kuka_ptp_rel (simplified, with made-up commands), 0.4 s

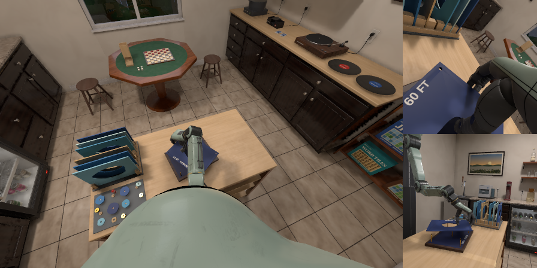R joints 5 18 76 28 -69 -57, 667 50 103, 5 -4 -100, 69 72 1, 71, tips 19 12 149, 31 102 150, 8 101 150, -14 52 67. Torso joints 803. Base. Camera 103 -11 974, 59 -9 -80, -15 -99 0

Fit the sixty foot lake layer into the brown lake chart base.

PTP_REL {A1 -0.76, A2 -0.98, A3 1.38, A4 -11.27, A5 7.70, A6 21.86}
GRIP(55.7)
